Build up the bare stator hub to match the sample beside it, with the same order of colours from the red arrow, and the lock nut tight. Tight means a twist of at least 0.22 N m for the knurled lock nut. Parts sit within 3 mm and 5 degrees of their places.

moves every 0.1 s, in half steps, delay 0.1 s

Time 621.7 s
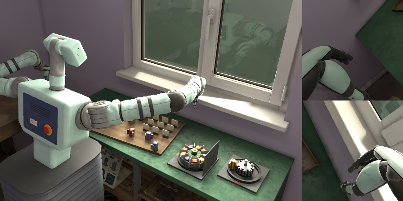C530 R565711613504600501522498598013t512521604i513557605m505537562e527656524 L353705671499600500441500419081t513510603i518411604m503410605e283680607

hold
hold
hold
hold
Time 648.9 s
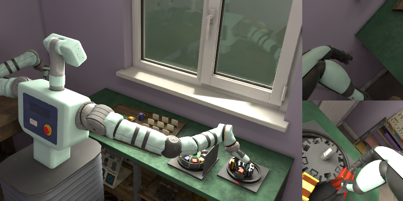C530 R608743516502600500581498441008t513525604i513553605m506538553e523692493 L352705671500600500441500419081t513510603i518411604m503410605e283680607

R498500500t501520493i503480492
Rt500507498i501493498
Rt500499500i501500500
Rt500498500i500501500
Rt500498500i500501500
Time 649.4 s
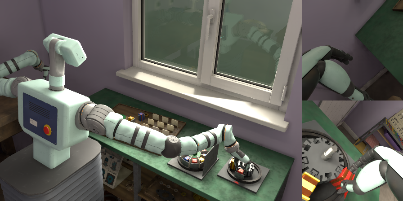C530 R608743516502600500581498441011t512523604i513556606m506538553e523692493 L352705671500600500441500419081t513510603i518411604m503410605e283680607

R500494498t500498500i500501500
R500478498t500497500i500502500
R498458499
R492442502502498500500i500501500
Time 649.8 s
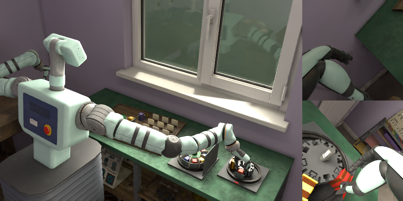C530 R608739516502600500581498441015t512520604i513558606m506538553e523690492 L352705671500600500441500419081t513510603i518411604m503410605e283680607

R487432507500496500500t500498500i500502500m500499504
R474430519500492500500t500496500i500504500m500500505
R457432533500488500500m500500505
R440436548500482502500m500500505
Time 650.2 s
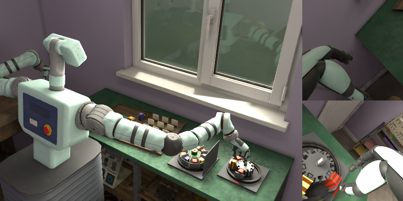C530 R603725521503600500584498446019t512517604i513561606m506537558e523683486 L352705671500600500441500419081t513510603i518411604m503410605e283680607

R428442559500476502500
R423456564500474502500m499499503
R420470567500474502500
R418482568501474504500
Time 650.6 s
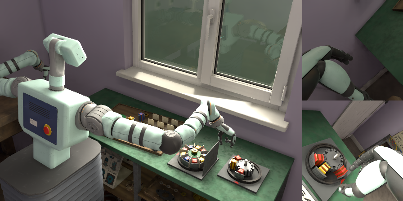C530 R586715535503600500593497463020t512516604i513562606m505536561e521677481 L352705671500600500441500419081t513510603i518411604m503410605e283680607

R416494568501474504500m500500501
R418508568500474502500
R420522567500474502500
R421536565501474504500
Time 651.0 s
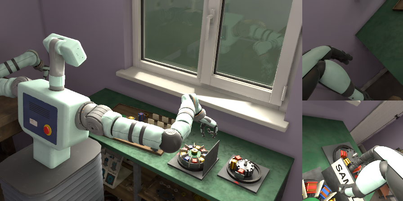C530 R569717550502600499598498482020t512516604i513562606m505536562e522677482 L352705671500600500441500419081t513510603i518411604m503410605e283680607

R425542564503474503500
R423536564502474501500
R420522567500474502500e507544537
R418510568500474502500e507544546
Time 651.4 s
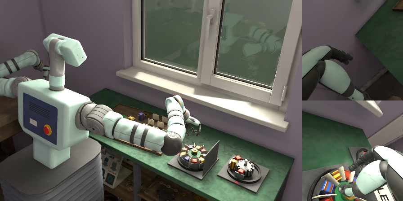C530 R552725564501600500600499501020t512516604i513562606m505536562e523686489 L352705671500600500441500419081t513510603i518411604m503410605e283680607

R416502568500474502500
R416498568500472502500
R418496568500472502500
R418498568500472502500
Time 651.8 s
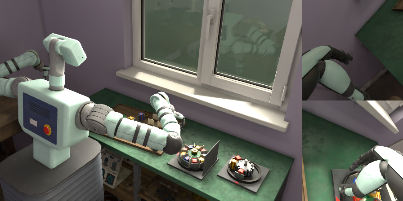C530 R534725580501600500598499522020t512516604i513562606m505536562e525692501 L352705671500600500441500419081t513510603i518411604m503410605e283680607

R418498568500474502500e498534573
R418496570502474501500
R418496568502472501500
R418498568500472502500
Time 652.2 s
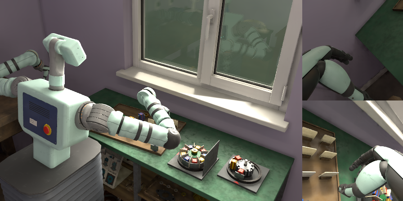C530 R516725595501600500591499541020t512516604i513562606m505536562e524698518 L352706671500600500441500419081t513510603i518411604m503410605e283679607

R418498568500474500500
R419498565500474500500e475524582
R419496565500472502500e468526580
R418496568500472502500e464520577
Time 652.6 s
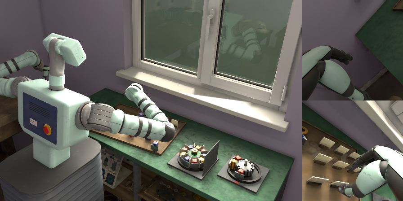C530 R498726610500600499581500559020t512516604i513562606m505536562e518703537 L352706671500600500441500419081t513510603i518411604m503410605e283680607

R419496565502474501500e461514574
R428500559502476501500e460514564
R438508550502478501500
R452514539502484501500
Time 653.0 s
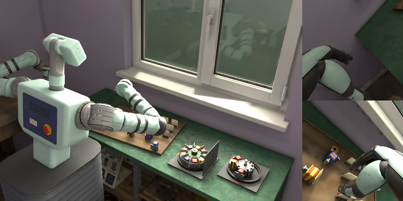C530 R482727624500600499569500573020t512516604i513562606m505536562e510705551 L352706671500600500441500419081t513510603i518411604m503410605e283680607

R466520527502488501500
R479528516
R491530504500496500500
R498518499
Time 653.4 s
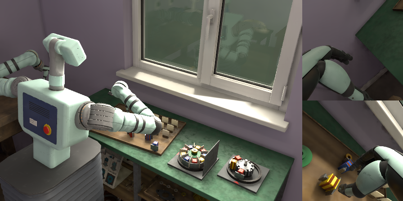C530 R476733629500600499564500577020t512516604i513562606m505536562e506709554 L352706671500600500441500419081t513510603i518411604m503410605e283680607

hold
hold
hold
R500498498
R500500498
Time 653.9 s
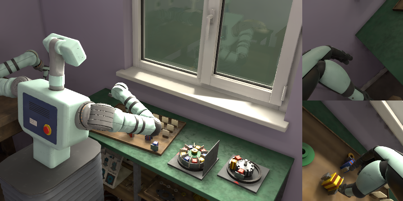C530 R476734629500600499564500577020t512516604i513562606m505536562e506709554 L352706671500600500441500419081t513510603i518411604m503410605e283680607

R501516498502498500500
R501532498502496500500
R501536496
R501530496t501502500i500498500
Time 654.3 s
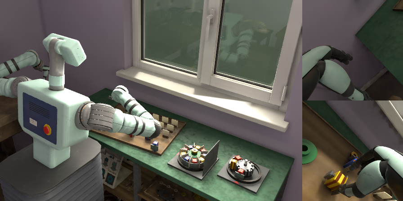C530 R476740629500600500563500578020t512516604i513562606m505536562e505712551 L352706671500600500441500419081t513510603i518411604m503410605e283680607

R501520498t501505500i501494499
R500514498t500502500i500496500
Rt500505500i500494500
Rt500504500
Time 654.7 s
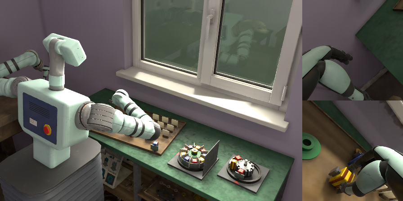C530 R476744629500600500563500578015t513519604i513558605m505536562e505713550 L352706671500600500441500419081t513510603i518411604m503410605e283680607

Rt500504500i500494500
Rt500504500i500499500
Rt500501500i500498499
Rt501510497i502488496m500500499
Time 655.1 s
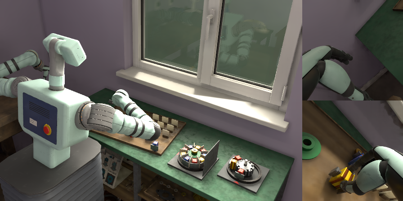C530 R476744629500600500563500578011t513522605i513555606m505536562e505713550 L352706671500600500441500419081t513510603i518411604m503410605e283680607

Rt502519494i503478492m500500497
Rt503526489i505473488
Ri505475489m500500497
Rt503526490i505475489m500500497
